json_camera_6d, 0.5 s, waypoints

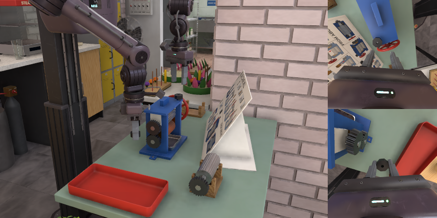R -96 85 996, 0 94 35, 7 35 -94, 32. L 60 -117 1177, 0 94 34, -67 -26 70, 47. Base. Camera 552, 0 -94 -35
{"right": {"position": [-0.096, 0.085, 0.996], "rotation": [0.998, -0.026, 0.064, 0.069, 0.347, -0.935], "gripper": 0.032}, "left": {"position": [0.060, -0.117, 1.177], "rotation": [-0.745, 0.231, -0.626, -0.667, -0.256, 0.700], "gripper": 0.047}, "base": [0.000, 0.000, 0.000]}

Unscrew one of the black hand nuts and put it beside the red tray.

{"right": {"position": [-0.107, 0.178, 1.002], "rotation": [0.922, 0.129, -0.365, -0.387, 0.319, -0.865], "gripper": 0.022}, "left": {"position": [0.059, -0.056, 1.167], "rotation": [-0.715, 0.245, -0.655, -0.699, -0.241, 0.673], "gripper": 0.047}, "base": [0.000, 0.001, 0.001]}
